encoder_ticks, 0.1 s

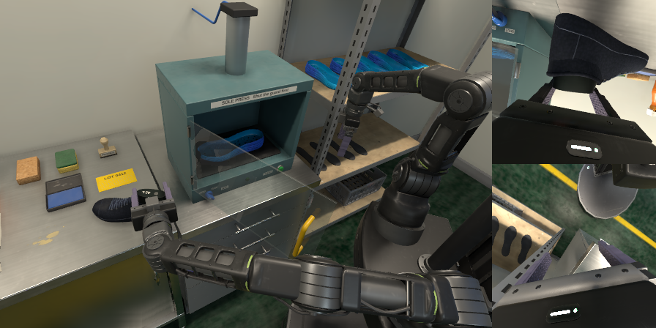R joints -91 35 -139 128 11 64 -55, 273 -398 107, 0 0 -100, 0 100 0, 110. L joints 12 68 15 41 54 48 -103, 838 68 109, 58 -79 -21, 80 60 0, 76. Torso joints 531. Camera 459 561 740, 14 -74 -66, -96 -26 8
1018,2449,463,3505,2171,2778,1428,110,2184,2824,2213,2511,2664,2591,881,76,531

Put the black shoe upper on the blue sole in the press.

1017,2450,461,3506,2171,2778,1426,110,2177,2814,2207,2500,2656,2604,906,66,531
